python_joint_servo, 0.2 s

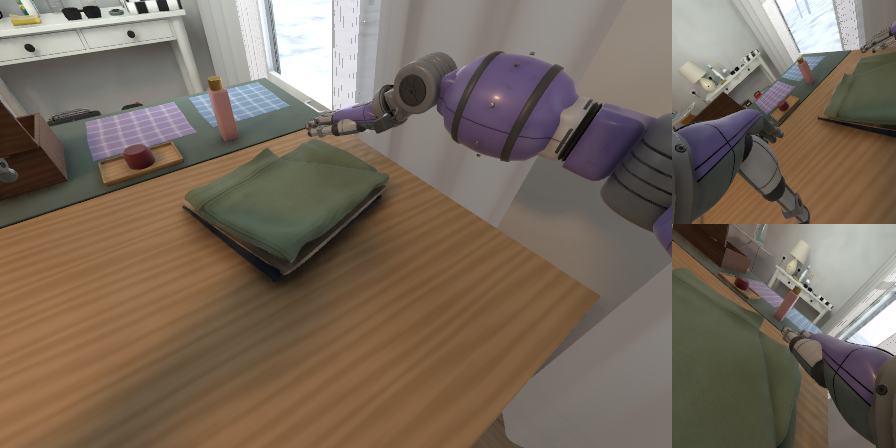R joints 116 44 -78 77 80 -45 2, 713 -182 57, 15 9 -99, 85 50 17, 30, tips 56 104 74, 27 143 97, 5 154 101, -18 145 97. L joints 149 70 -84 128 79 -87 60, 491 236 212, 0 0 -100, -100 -4 0, 96, tips 15 12 123, 21 -106 124, 4 -106 125, -13 -107 122. Torso joints 224. Base. Head -16 45. Camera 218 -22 386, 68 -19 -71, -27 -96 0
right.servo_j([2.032, 0.773, -1.355, 1.343, 1.389, -0.785, 0.029])
right.gripper.move(0.030)
right.move_thumb(0.056, 0.104, 0.074)
right.move_index(0.027, 0.143, 0.097)
right.move_middle(0.005, 0.154, 0.101)
right.move_ring(-0.018, 0.145, 0.097)
left.servo_j([2.598, 1.215, -1.465, 2.230, 1.374, -1.522, 1.051])
left.gripper.move(0.096)
left.move_thumb(0.015, 0.012, 0.123)
left.move_index(0.021, -0.106, 0.124)
left.move_middle(0.004, -0.106, 0.125)
left.move_ring(-0.013, -0.107, 0.122)
torso.move(0.224)
base.move(0.000, 0.000, 0.000)
head.move(-0.278, 0.785)

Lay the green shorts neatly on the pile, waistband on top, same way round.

right.servo_j([2.024, 0.762, -1.355, 1.325, 1.387, -0.775, 0.021])
right.gripper.move(0.031)
left.servo_j([2.594, 1.247, -1.457, 2.228, 1.379, -1.519, 1.017])
left.move_index(0.021, -0.105, 0.124)
